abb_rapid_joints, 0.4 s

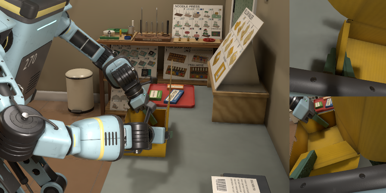R joints 75 46 -75 90 132 -36 -85, 521 -102 79, 15 90 -40, 99 -14 6, 100. L joints 65 28 -68 110 17 -87 70, 504 105 28, 54 1 -84, 2 -100 1, 10. Torso joints 427. Base. Camera 608 -1147 610, -10 93 -36, 99 11 1
T_ROB_R: MoveAbsJ [75.5,46.5,-75.1,90.1,132.2,-36.2,-84.7], vmax, fine, tool0;
T_ROB_R: g_MoveTo 99.8;
T_ROB_L: MoveAbsJ [65.0,28.2,-67.8,110.2,17.5,-87.0,69.7], vmax, fine, tool0;
T_ROB_L: g_MoveTo 10.0;
Set_torso [427.2];
Set_base [0.0,0.0,0.0];

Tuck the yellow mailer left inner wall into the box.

T_ROB_R: MoveAbsJ [75.7,46.2,-75.5,89.5,131.4,-36.4,-85.2], vmax, fine, tool0;
T_ROB_R: g_MoveTo 99.6;
T_ROB_L: MoveAbsJ [64.2,28.5,-69.4,107.8,16.7,-83.5,70.3], vmax, fine, tool0;
T_ROB_L: g_MoveTo 8.8;
Set_base [-0.1,0.0,0.0];
